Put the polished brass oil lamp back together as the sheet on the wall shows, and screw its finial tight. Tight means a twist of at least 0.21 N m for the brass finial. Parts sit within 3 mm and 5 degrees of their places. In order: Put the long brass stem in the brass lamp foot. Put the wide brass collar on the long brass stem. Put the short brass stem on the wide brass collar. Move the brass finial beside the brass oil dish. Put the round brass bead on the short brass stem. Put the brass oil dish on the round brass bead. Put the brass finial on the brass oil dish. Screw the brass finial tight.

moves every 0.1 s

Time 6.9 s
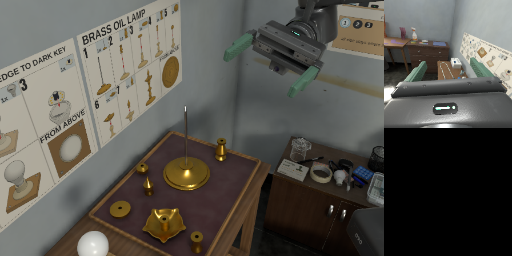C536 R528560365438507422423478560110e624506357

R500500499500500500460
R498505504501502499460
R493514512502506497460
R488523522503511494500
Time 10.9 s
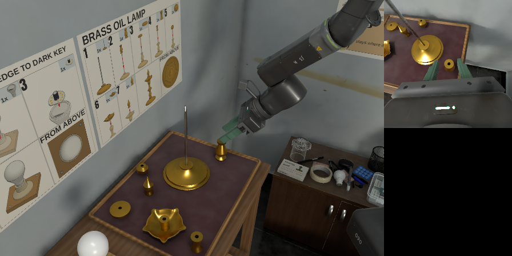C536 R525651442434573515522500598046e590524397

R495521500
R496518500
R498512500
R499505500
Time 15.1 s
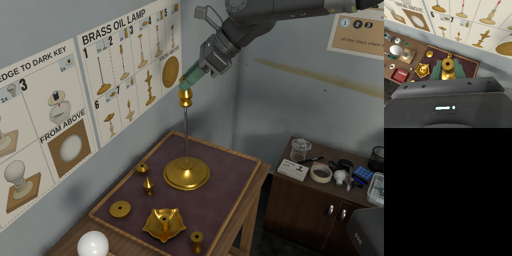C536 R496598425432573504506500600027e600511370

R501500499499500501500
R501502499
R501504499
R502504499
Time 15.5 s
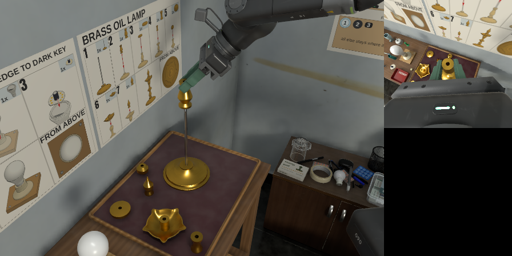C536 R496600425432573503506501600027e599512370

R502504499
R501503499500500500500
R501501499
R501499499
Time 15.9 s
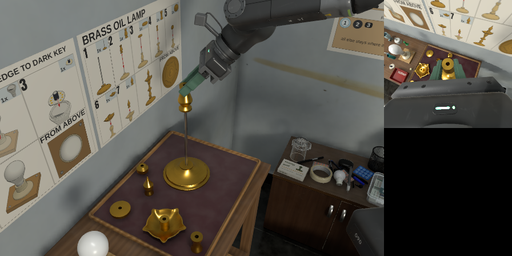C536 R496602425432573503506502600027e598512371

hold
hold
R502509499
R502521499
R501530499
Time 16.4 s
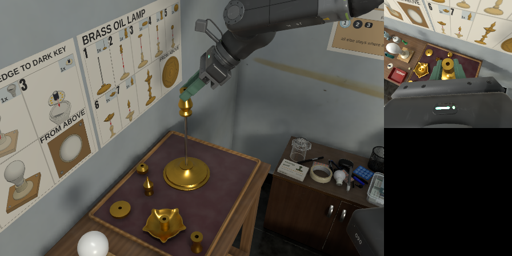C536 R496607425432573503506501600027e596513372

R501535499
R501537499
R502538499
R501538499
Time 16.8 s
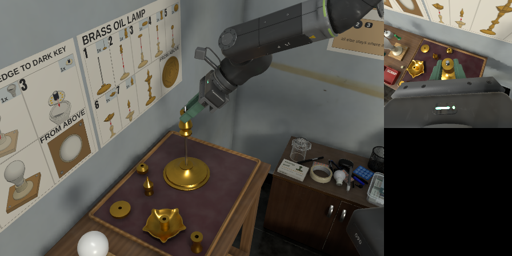C536 R496624425432573503506501600027e588517377

R501538499
R502537499
R502536499
R502531499
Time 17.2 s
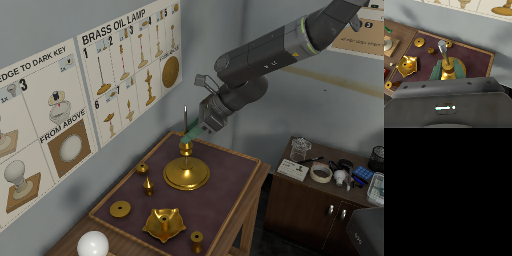C536 R496641425432573503506501600027e580524384

R501524499
R501516499
R501511499500500500519
hold
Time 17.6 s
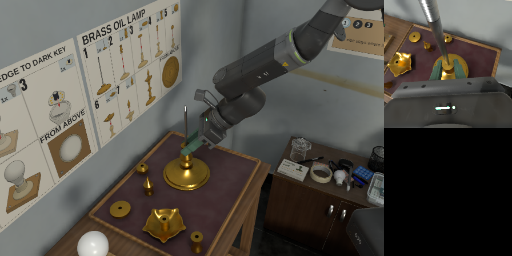C536 R496650425432573503506501600027e575528389

R501500499
hold
hold
hold
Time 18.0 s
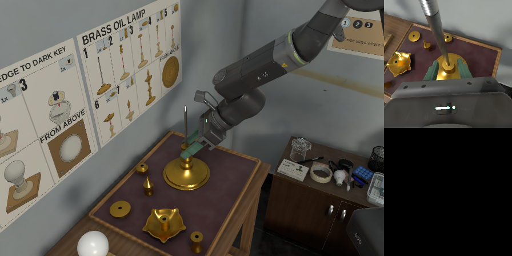C536 R496650425432573503506501600046e575528389

R514495498500499499500
R527490496500498498500
R538484492500496497500
R540483484500495496522
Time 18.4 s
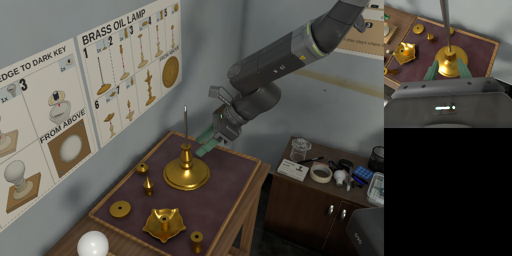C536 R506647424434575500502502600046e582523387

R519488470500495495500
R492494457501494495500
R474499453501495495500
R468501456500496496500
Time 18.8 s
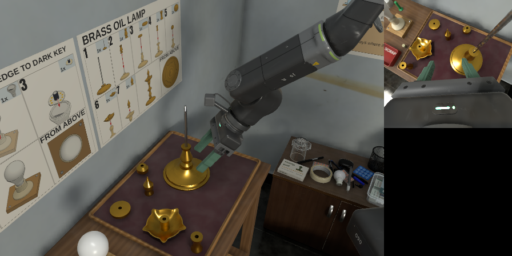C536 R506643408440580496495501600068e583519376

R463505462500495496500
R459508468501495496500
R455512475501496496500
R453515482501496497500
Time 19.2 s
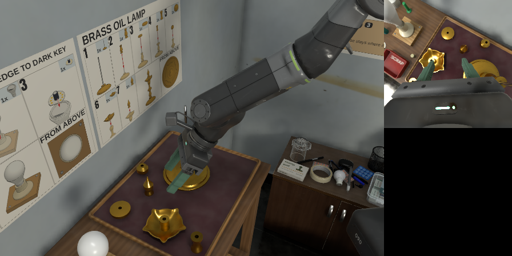C536 R485648393446584493487501599068e571525369

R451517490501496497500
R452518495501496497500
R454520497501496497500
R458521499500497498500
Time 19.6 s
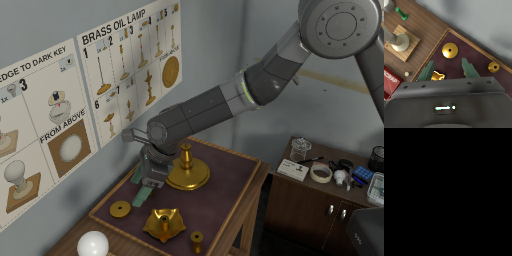C536 R463657390451587490481500598068e554538368

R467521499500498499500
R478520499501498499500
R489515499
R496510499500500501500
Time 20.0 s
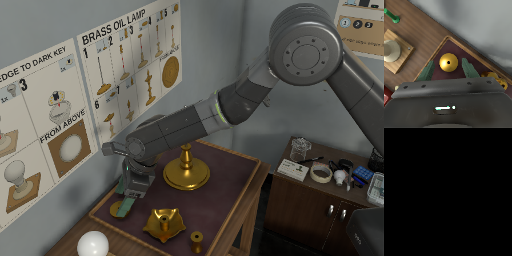C536 R455665390453588490479500598068e545549368

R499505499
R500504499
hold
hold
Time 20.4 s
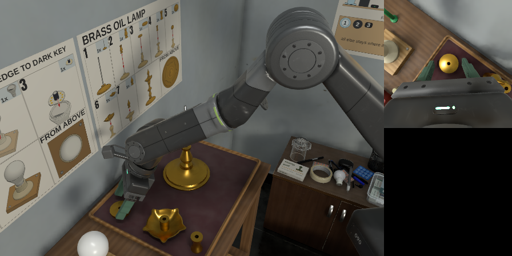C536 R454667390452587490479500598068e544551369

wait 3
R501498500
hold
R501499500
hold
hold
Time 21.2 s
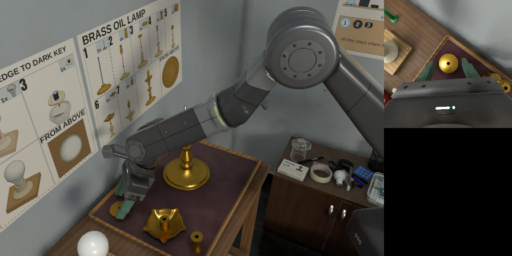C536 R454667390452587490479500598068e544551369

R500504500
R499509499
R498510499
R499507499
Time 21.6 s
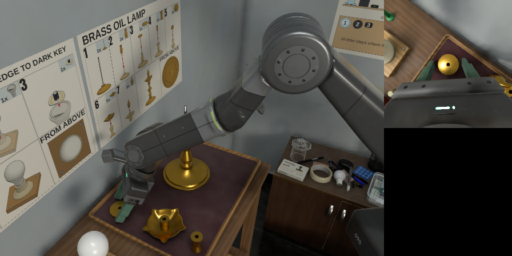C536 R454671390453587490479500598068e542553369

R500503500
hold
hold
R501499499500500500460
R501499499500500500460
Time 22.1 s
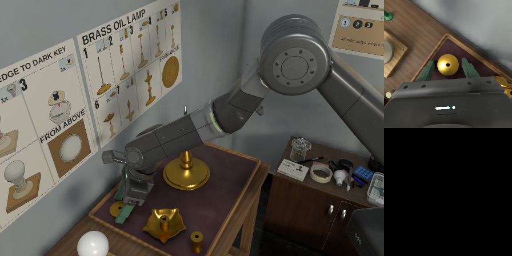C536 R453671390453587490479500598068e542554369

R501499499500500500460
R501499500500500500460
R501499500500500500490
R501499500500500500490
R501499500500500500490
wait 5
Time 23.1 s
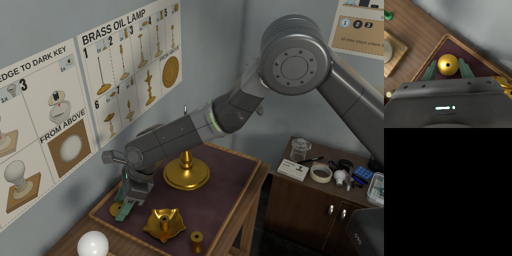C536 R453671390453587489479500598053e542554369

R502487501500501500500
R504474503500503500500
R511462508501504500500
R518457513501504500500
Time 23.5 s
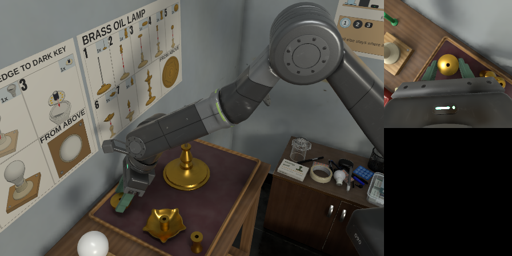C536 R455664391453588491482500598053e547547369

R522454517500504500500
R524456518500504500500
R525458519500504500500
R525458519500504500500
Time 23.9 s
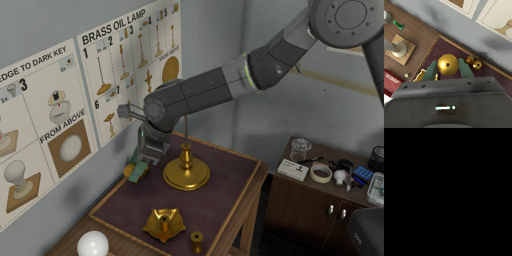C536 R466643400452587495489500599053e560534370

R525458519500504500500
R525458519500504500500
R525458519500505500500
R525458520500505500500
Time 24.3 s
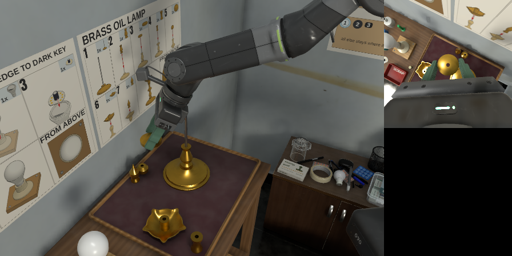C536 R476625409451587498496500600053e574524371

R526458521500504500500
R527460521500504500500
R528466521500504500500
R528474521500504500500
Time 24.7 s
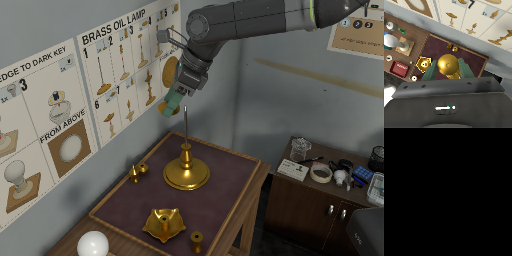C536 R488608419451587501502500600053e586517371

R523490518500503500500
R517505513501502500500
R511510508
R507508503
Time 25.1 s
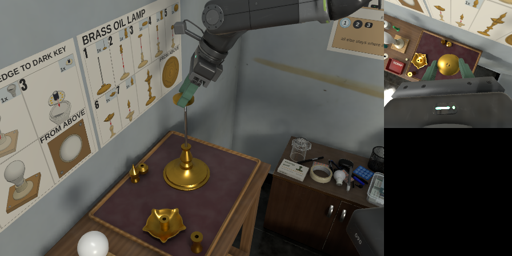C536 R496608425451587503505500600053e590515372

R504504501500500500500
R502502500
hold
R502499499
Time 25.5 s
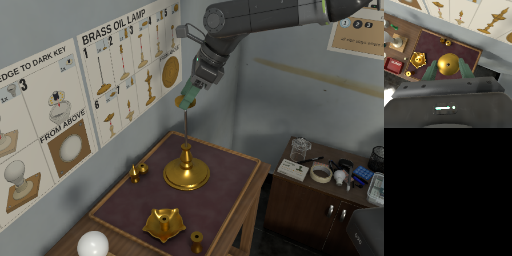C536 R497610425452587503505500600053e590515373

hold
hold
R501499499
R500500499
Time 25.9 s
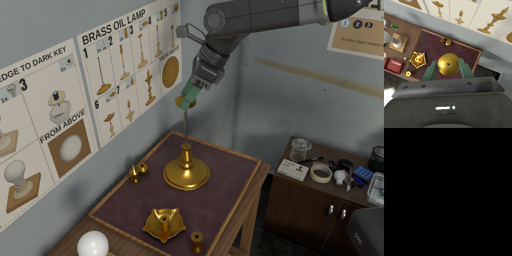C536 R497610426452587503505500600053e590515373

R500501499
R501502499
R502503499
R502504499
